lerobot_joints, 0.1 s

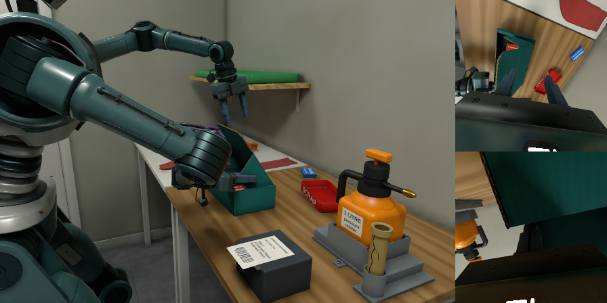R joints 61 22 -110 96 -25 -83 115, 544 -60 108, 99 -1 -17, 1 100 1, 2. L joints 111 23 -113 82 100 -69 -30, 568 98 267, 25 -3 -97, 97 7 24, 57. Torso joints 410. Base. Camera 129 -842 442, 38 88 -28, 92 -40 0
{"right_j1.pos": 61.2, "right_j2.pos": 21.6, "right_j3.pos": -109.7, "right_j4.pos": 96.0, "right_j5.pos": -25.3, "right_j6.pos": -83.3, "right_j7.pos": 114.6, "right_grip.pos": 2, "left_j1.pos": 110.8, "left_j2.pos": 22.7, "left_j3.pos": -113.2, "left_j4.pos": 82.5, "left_j5.pos": 100.3, "left_j6.pos": -69.0, "left_j7.pos": -29.5, "left_grip.pos": 52, "t1.pos": 409.6, "forward.pos": 0.0, "left.pos": 0.0, "turn_left.pos": 0.0}

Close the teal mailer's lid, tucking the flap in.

{"right_j1.pos": 61.2, "right_j2.pos": 21.5, "right_j3.pos": -109.7, "right_j4.pos": 95.9, "right_j5.pos": -25.5, "right_j6.pos": -83.5, "right_j7.pos": 114.8, "right_grip.pos": 0, "left_j1.pos": 109.8, "left_j2.pos": 17.2, "left_j3.pos": -113.0, "left_j4.pos": 79.1, "left_j5.pos": 101.5, "left_j6.pos": -71.3, "left_j7.pos": -30.3, "left_grip.pos": 52, "t1.pos": 409.2, "forward.pos": 0.0, "left.pos": 0.0, "turn_left.pos": 0.0}
